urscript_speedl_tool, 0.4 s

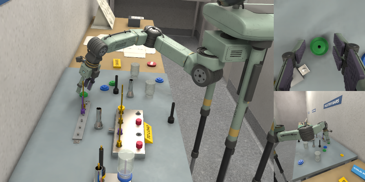R -211 671 1249, -29 94 19, 54 0 84, 53. Base. Camera 715, 3 47 88, 100 -7 0

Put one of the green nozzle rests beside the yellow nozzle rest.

speedl(in_tool([-0.014, 0.001, 0.039, 0.00, 0.01, 0.01]), a=5)
rq_move(143)
set_base([0.000, 0.000, 0.000])
